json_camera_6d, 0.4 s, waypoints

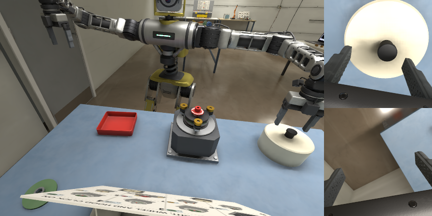R -473 -307 710, -2 82 57, 89 27 -36, 110. L 484 63 558, -2 82 57, 92 24 -30, 80. Base. Camera 498, 2 -82 -57
{"right": {"position": [-0.473, -0.307, 0.710], "rotation": [0.448, -0.502, 0.740, 0.893, 0.274, -0.356], "gripper": 0.110}, "left": {"position": [0.484, 0.063, 0.558], "rotation": [0.382, -0.520, 0.764, 0.924, 0.237, -0.301], "gripper": 0.080}, "base": [0.000, 0.000, 0.000]}

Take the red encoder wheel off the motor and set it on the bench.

{"right": {"position": [-0.473, -0.307, 0.709], "rotation": [0.448, -0.502, 0.740, 0.894, 0.274, -0.356], "gripper": 0.110}, "left": {"position": [0.348, 0.004, 0.544], "rotation": [0.382, -0.521, 0.763, 0.924, 0.237, -0.301], "gripper": 0.080}, "base": [0.000, 0.000, 0.000]}
